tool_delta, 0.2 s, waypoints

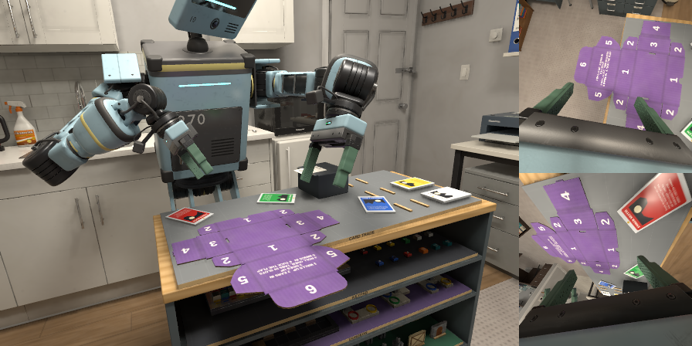R -150 193 709, 54 84 -10, -36 34 87, 109. L 113 182 570, -37 87 -33, -37 18 91, 110. Base. Camera 343, -2 28 96, 100 5 0

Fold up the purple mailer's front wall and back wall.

R499510515508494494464 L499499519500500500460 B500500500
